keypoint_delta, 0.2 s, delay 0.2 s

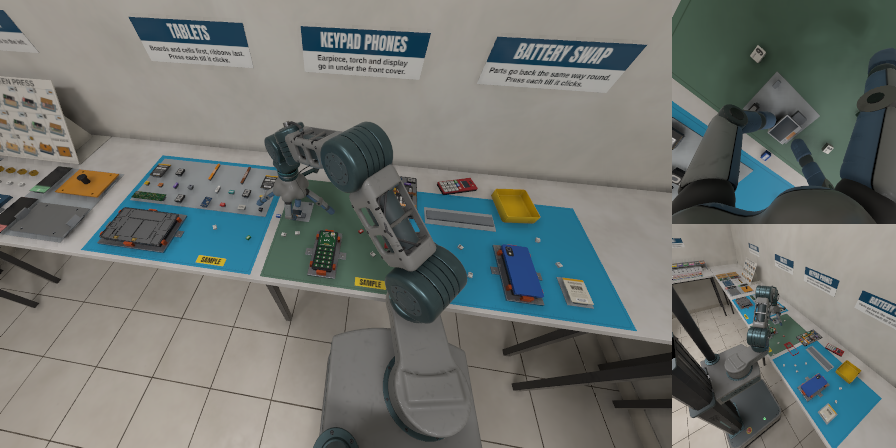R -137 665 547, 0 100 0, -15 0 -99, 36, tips 0 -28 157, 124 0 138, 0 27 157, -124 0 138. Base. Camera 693, 0 81 59, 100 0 0

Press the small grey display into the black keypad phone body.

R501500500498500492500500508t500504500i500500500m500496500r500500500 B500500500
